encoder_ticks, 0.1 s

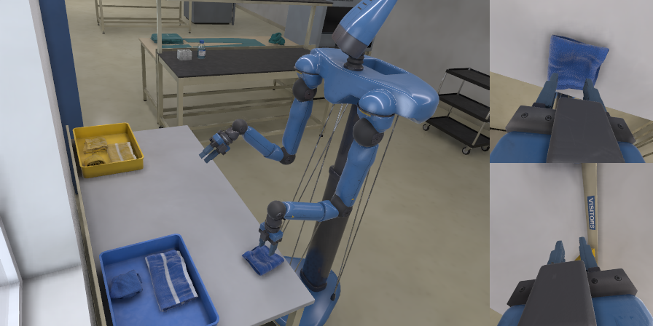R joints 12 -2 131 9 -80 -99, 540 -276 1128, 77 0 -64, 64 0 77, 31. L joints -6 -4 107 2 -103 20, 412 172 914, 1 -4 -100, 24 -97 4, 51. Torso joints 796. Base. Camera 1098 1068 2045, -42 -73 -54, -89 44 11
2182,2029,3542,2153,1135,918,31,1981,2008,3271,2076,876,2277,51,796,0,0,2048

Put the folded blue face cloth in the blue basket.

2182,2029,3542,2153,1135,918,31,2027,1994,3274,2089,886,2234,51,797,0,0,2048
